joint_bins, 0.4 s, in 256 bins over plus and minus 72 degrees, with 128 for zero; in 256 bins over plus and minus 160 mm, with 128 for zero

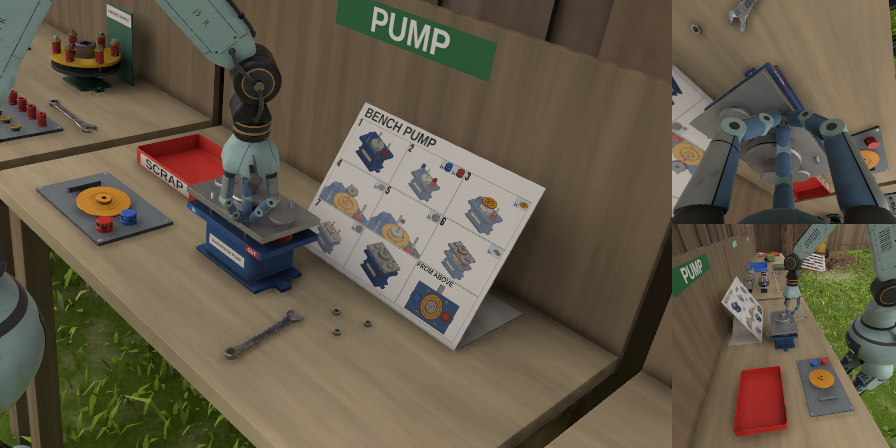R joints 21 14 117 11 41 -146, 399 -134 143, 7 6 -100, -46 89 2, 9, tips 0 -13 147, 10 6 146, -11 6 147. Torso joints 287. Base. Camera -324 -1022 758, 64 60 -48, 73 -68 12

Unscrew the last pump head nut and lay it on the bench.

128 128 128 128 128 95 0 128 128 128 128 128 128 128 128 128 128 128 128 128
